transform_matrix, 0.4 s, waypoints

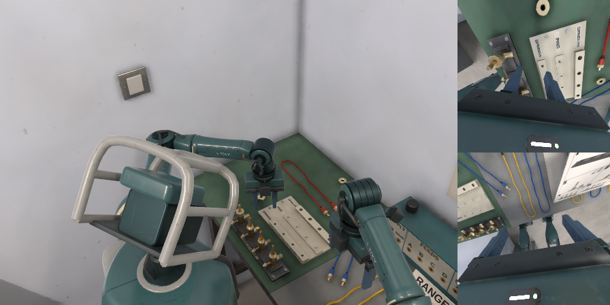R 413 -51 267, 0 0 -100, 0 -100 0, 110. L 397 338 95, 0 -1 -100, 92 -39 0, 44. Base. Camera -5 -517 1096, 26 73 -64, 92 -39 -8
right matrix: 1.000 0.000 0.000 0.413 0.000 -1.000 0.001 -0.051 0.000 -0.001 -1.000 0.267; gripper: 0.110
left matrix: 0.388 0.922 -0.004 0.397 0.922 -0.388 -0.011 0.338 -0.012 0.001 -1.000 0.095; gripper: 0.044
base: 0.000 0.000 0.000

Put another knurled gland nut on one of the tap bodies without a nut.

left matrix: -0.124 0.992 0.001 0.422 0.992 0.124 -0.004 0.410 -0.004 0.000 -1.000 0.073
